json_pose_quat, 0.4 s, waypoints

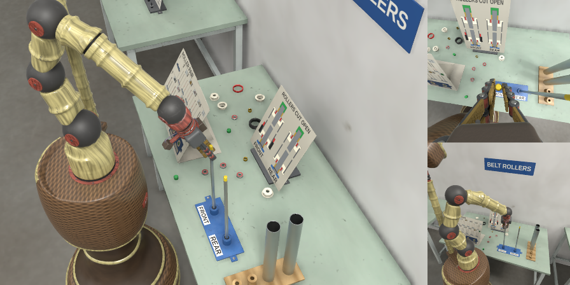R 468 -8 349, 32 26 -91, 63 -78 0, 16. Base. Camera 691 -1049 1539, -13 67 -73, 99 16 -3
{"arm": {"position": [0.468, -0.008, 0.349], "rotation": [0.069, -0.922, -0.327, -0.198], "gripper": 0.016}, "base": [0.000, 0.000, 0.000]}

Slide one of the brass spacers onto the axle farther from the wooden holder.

{"arm": {"position": [0.467, -0.009, 0.183], "rotation": [0.069, -0.921, -0.326, -0.200], "gripper": 0.007}}
